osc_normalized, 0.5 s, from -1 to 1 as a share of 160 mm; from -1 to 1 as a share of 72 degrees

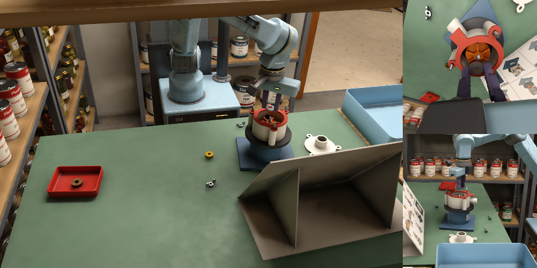R 586 159 178, -1 -2 -100, 59 80 -2, 23. Base. Camera 1390 -173 721, -78 14 -61, 17 98 1

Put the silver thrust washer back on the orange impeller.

[0.031, 0.022, -0.020, 0.000, 0.000, 0.000, 1.00, 0.000, 0.000, 0.000]
